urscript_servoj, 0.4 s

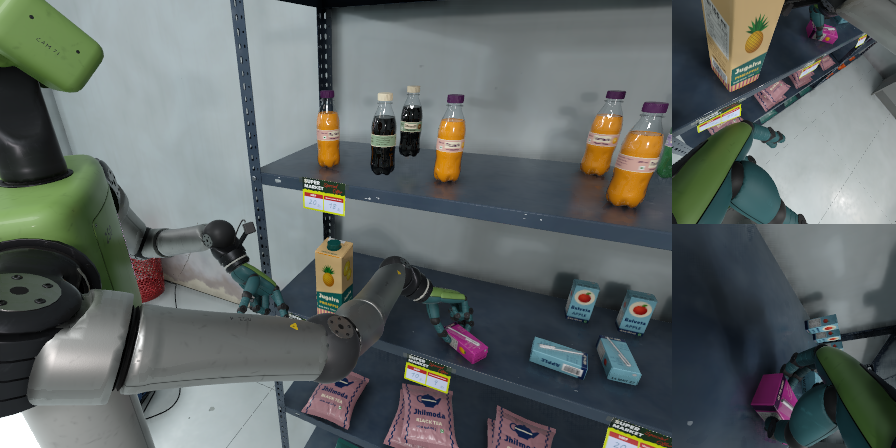R joints 65 2 -77 45 10 -66 42, 752 -81 26, 16 -51 -84, 99 13 10, 40, tips 15 19 124, 24 74 125, 6 74 125, -10 40 59, -21 39 54. L joints 6 46 -31 139 49 -69 92, 332 64 99, -23 -80 -55, -85 -11 51, 96, tips 15 13 123, 24 -105 125, 7 -106 125, -10 -40 66, -21 -39 60. Camera 221 -589 634, 37 83 -43, 91 -41 -1
servoj([1.1259, 0.0271, -1.3377, 0.7864, 0.1814, -1.1555, 0.7311]) # right
rq_move(149) # right
set_thumb([0.015, 0.019, 0.124]) # right
set_index([0.024, 0.074, 0.125]) # right
set_middle([0.006, 0.074, 0.125]) # right
set_ring([-0.010, 0.040, 0.059]) # right
set_little([-0.021, 0.039, 0.054]) # right
servoj([0.1030, 0.8065, -0.5360, 2.4321, 0.8513, -1.1963, 1.6097]) # left
rq_move(0) # left
set_thumb([0.015, 0.013, 0.123]) # left
set_index([0.024, -0.105, 0.125]) # left
set_middle([0.007, -0.106, 0.125]) # left
set_ring([-0.010, -0.040, 0.066]) # left
set_little([-0.021, -0.039, 0.060]) # left

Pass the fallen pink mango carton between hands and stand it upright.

servoj([1.1328, 0.0367, -1.3314, 0.8114, 0.1855, -1.1738, 0.7234]) # right
rq_move(188) # right
set_thumb([0.017, 0.042, 0.119]) # right
set_index([0.023, 0.062, 0.123]) # right
set_middle([0.006, 0.063, 0.122]) # right
set_ring([-0.011, 0.043, 0.056]) # right
set_little([-0.022, 0.041, 0.051]) # right
rq_move(23) # left
set_thumb([0.015, 0.003, 0.125]) # left
set_index([0.024, -0.100, 0.126]) # left
set_middle([0.007, -0.100, 0.126]) # left
set_ring([-0.010, -0.040, 0.065]) # left
set_little([-0.021, -0.039, 0.059]) # left
